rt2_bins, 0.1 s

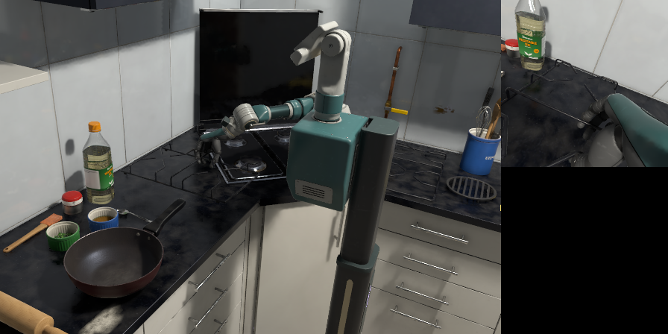R 509 -147 999, 7 34 -94, 100 -7 5, 28, tips 16 15 124, 23 65 125, 5 53 124, -10 43 57, -22 40 52. Base. Camera -250 1185 1751, 36 -82 -45, -90 -42 6

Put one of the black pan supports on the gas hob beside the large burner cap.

0 125 113 128 127 127 120 218 128 128 128 128 128 128 128 128 128 128 128 128 128 128 128 128 128 128
